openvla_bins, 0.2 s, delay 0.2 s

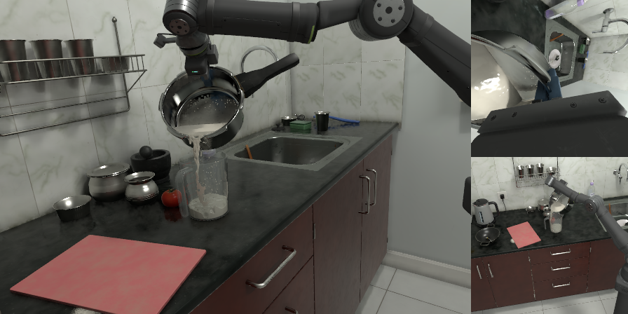R -72 -203 900, 17 42 89, 4 -91 42, 3. Camera 528, -8 -96 -28

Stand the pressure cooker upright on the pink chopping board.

128 128 128 128 128 128 1
